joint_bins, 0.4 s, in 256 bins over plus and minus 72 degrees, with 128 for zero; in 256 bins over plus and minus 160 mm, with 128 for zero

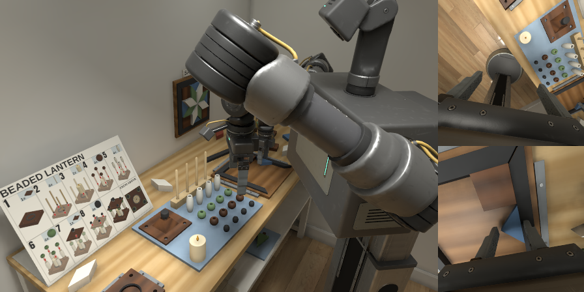R joints 88 122 -128 117 -53 -16 -60, 78 -597 33, 0 0 -100, -64 -77 0, 50. L joints 124 -3 -92 124 -67 26 -138, 316 -19 333, 0 0 -100, 0 -100 0, 110. Torso joints 785. Base. Camera 457 646 779, -12 -87 -47, -99 12 3

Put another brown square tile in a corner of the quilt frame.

122 130 139 133 122 131 132 114 128 128 128 128 128 128 128 255 128 128 128 128
